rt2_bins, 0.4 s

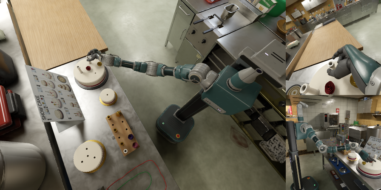R 339 -894 980, 60 -60 -53, -70 -71 1, 23, tips 15 20 124, 16 73 126, 6 43 72, -10 40 63, -21 40 57. Base. Camera 619 -181 1822, -35 -21 -91, -65 75 8

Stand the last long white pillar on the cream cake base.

0 129 130 148 127 128 129 193 128 128 128 127 128 128 128 128 129 128 127 129 128 128 129 128 128 128
